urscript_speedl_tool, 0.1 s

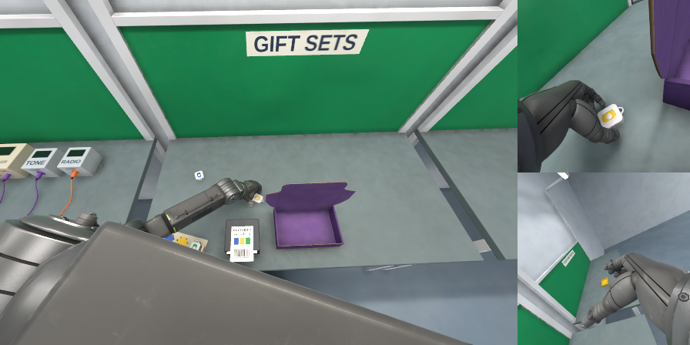R 546 139 123, 32 37 87, 94 -2 -34, 81, tips 13 -10 103, 18 89 104, 3 90 105, -11 90 102, -24 88 86. L -9 727 342, 21 97 -12, -48 0 -88, 32, tips 12 -9 104, 12 -70 106, 5 -37 62, -9 -34 56, -18 -33 50. Base. Head 17 57. Camera 744, 0 84 54, 100 0 0

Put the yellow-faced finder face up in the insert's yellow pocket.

speedl(in_tool([0.000, 0.000, 0.000, 0.00, 0.00, 0.00]), a=5) # right
rq_move(0) # right
set_thumb([0.000, 0.000, 0.000]) # right
set_index([0.000, 0.000, 0.000]) # right
set_middle([0.000, 0.000, 0.000]) # right
set_ring([0.000, 0.000, 0.000]) # right
set_little([0.000, 0.000, 0.000]) # right
speedl(in_tool([0.000, 0.000, 0.008, 0.00, 0.00, 0.00]), a=5) # left
rq_move(154) # left
set_thumb([0.000, 0.000, 0.000]) # left
set_index([0.000, 0.000, 0.000]) # left
set_middle([0.000, 0.000, 0.000]) # left
set_ring([0.000, 0.000, 0.000]) # left
set_little([0.000, 0.000, 0.000]) # left
set_base([0.000, 0.000, 0.00])
set_head([0.00, 0.00])
